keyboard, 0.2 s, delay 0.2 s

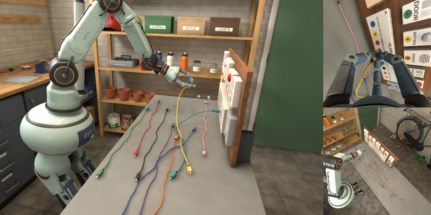R 170 303 1139, 89 44 -8, 23 -61 -76, 5, tips 0 -14 146, 4 2 145, -12 7 146. Base. Camera 477, 1 36 93, 100 -3 0

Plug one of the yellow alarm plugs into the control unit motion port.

> d32 f22 w1 i3 e6 j4 x5 middle 1 -1 -1
